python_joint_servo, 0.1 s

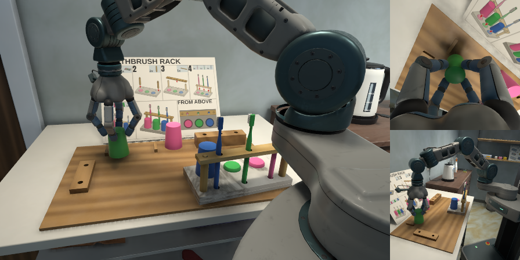R joints 44 -50 50 70 0 60 143, 668 -59 856, 1 0 -100, -73 -69 -1, 47, tips 0 -33 158, 32 0 158, 0 33 158, -32 0 158. Torso joints 576. Base. Camera 87 300 1147, 58 -71 -40, -77 -64 3
arm.servo_j([0.763, -0.877, 0.865, 1.230, 0.000, 1.039, 2.498])
arm.gripper.move(0.047)
arm.move_thumb(0.000, -0.033, 0.158)
arm.move_index(0.032, 0.000, 0.158)
arm.move_middle(0.000, 0.033, 0.158)
arm.move_ring(-0.032, 0.000, 0.158)
torso.move(0.576)
base.move(0.000, 0.000, 0.000)

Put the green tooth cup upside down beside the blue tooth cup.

arm.servo_j([0.831, -0.941, 0.738, 1.349, 0.000, 1.047, 2.540])
arm.gripper.move(0.029)
arm.move_thumb(0.000, -0.023, 0.155)
arm.move_index(0.023, 0.000, 0.154)
arm.move_middle(0.000, 0.021, 0.154)
arm.move_ring(-0.019, 0.000, 0.154)
